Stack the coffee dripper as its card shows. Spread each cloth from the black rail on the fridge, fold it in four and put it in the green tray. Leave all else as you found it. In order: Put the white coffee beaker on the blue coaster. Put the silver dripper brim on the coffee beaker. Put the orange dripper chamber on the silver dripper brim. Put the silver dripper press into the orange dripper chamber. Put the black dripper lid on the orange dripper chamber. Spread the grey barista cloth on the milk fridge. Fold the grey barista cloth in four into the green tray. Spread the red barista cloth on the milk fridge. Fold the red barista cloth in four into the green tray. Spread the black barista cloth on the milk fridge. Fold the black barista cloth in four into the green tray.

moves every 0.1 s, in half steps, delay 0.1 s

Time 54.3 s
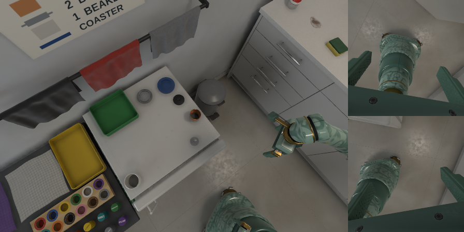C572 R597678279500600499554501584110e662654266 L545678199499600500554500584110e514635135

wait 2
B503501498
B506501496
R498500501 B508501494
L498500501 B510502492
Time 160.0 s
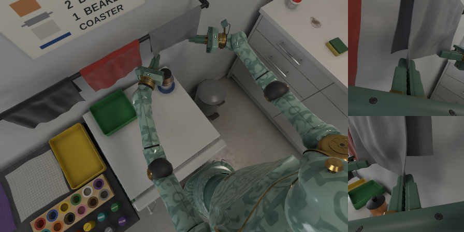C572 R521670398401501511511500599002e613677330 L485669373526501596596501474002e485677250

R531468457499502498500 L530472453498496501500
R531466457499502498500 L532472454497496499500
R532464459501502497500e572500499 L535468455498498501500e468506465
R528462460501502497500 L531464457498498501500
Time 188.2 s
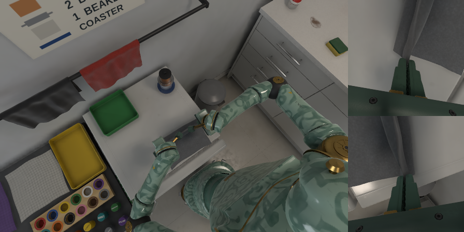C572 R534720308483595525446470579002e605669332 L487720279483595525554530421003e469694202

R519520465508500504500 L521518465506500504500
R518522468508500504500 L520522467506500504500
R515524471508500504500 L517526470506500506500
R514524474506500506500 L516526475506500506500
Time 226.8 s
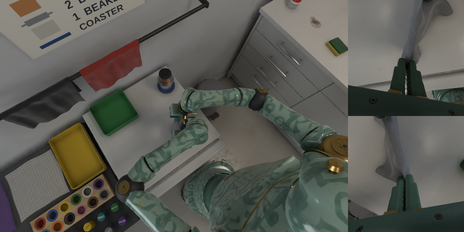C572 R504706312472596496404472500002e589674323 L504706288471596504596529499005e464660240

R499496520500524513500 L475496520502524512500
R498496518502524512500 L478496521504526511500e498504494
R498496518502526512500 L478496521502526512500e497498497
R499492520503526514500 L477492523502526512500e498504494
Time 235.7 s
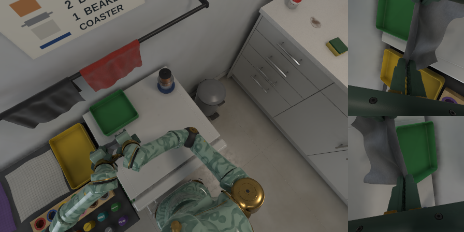C572 R446696291458574552457433560002e519701289 L426696277466574558543567439005e397687201

hold
hold
hold
hold
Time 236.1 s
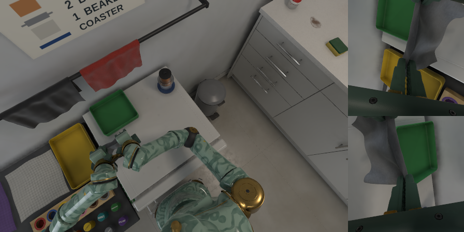C572 R446696291458574552457433560002e519701289 L426696277466574558543567439005e397687201

hold
hold
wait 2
R509504507499500503500e512502509 L507504508
R517508517499502503500e523506517 L513508519500502500500
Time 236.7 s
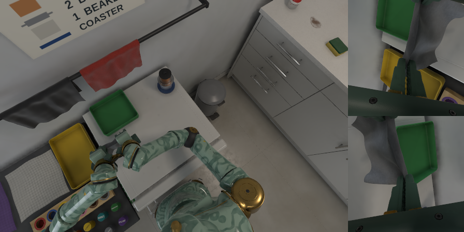C572 R446697292458574552457433560002e520701290 L426697278466574558543567439005e398687201

R523514528e531506521 L521512529
R525516533e540504524 L525514533
R523518539e542506521 L523518539
R513520542e532514512 L513520542
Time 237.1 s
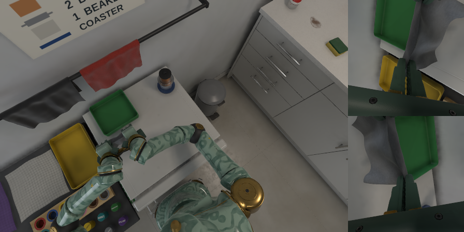C572 R451700299458574552458433561002e528702295 L431700286467575558542567438005e403690208

R502522546 L501520544
R491520546 L490520544
R483516542 L482516543
R479514542 L477514542
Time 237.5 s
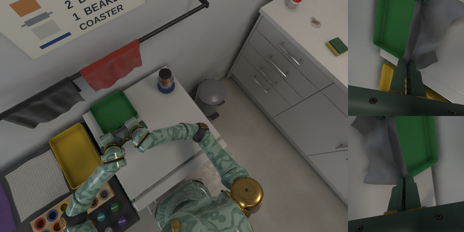C572 R449705310458574552458433561002e531705295 L429705296467575557542566438005e407694212

R475514541 L473512542
R472514540e488504491 L473512542
R473516537e486504490 L472516540
R473520537 L471518538
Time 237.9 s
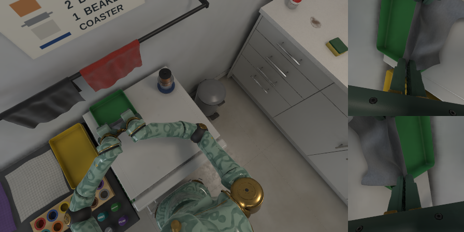C572 R443708319458574552458433561002e529705294 L423709305467575557542566438005e410695215

R473522537 L473520537
R473522537500500500500 L473522537
R474524535498500501500 L473524537
R476526534498500501500 L473524537500500500500
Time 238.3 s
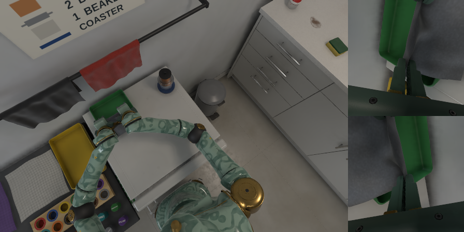C572 R437714328458575552458434562002e526702294 L417714314467575557542566438005e413695217

R476528534 L475526537
R474528533498500501500 L474526535500500500500
R476526532497500499500 L476526534499500498500
R477526530497500499500 L476526532499500498500
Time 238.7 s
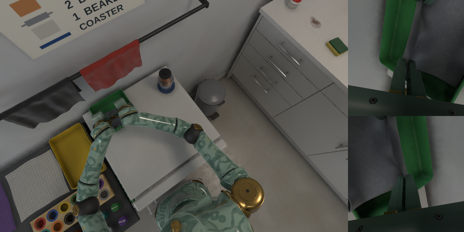C572 R431720337459576551457435562002e522699292 L411720322467576556543565437005e417694222

R478524527497500499500 L479524529497500499500
R480520522497500499500 L482520526
R487516516 L486514520499500498500
R491510510498500501500 L490508512
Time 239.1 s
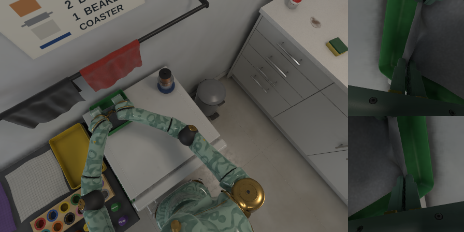C572 R427725342460577549456437564002e516695290 L407726328469578555544563436005e423692226

R495506504 L496504506
R498500501
hold
hold
hold
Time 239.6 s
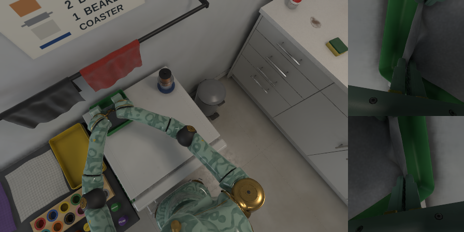C572 R426726343459577549456437564002e515694289 L406726329469578555544563436005e423692227

hold
R498504501501502497500 L499502503499498503500
R497508503502502495500 L496508506497498503500
R496512506503502497500 L495512508497498503500
R494514506501504497500 L495512508499498503500
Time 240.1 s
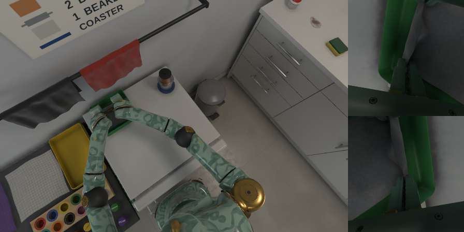C572 R426728344462578550455437564002e513693288 L405728330467578553544563436005e426690229

R496514508 L496510508499498503500
R498512505 L495510504499498503500
R499508503502500499500 L499506503
hold
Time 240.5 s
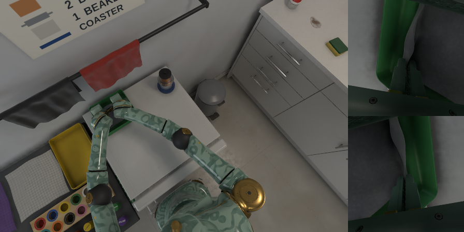C572 R425730346463578551456437564002e510691286 L404730332465578552544563436005e429690231

hold
R500504500
R500504500500500500511 L498500501500500500510
R499500503497500499500 L496498501500500500508
R497496503 L497494503
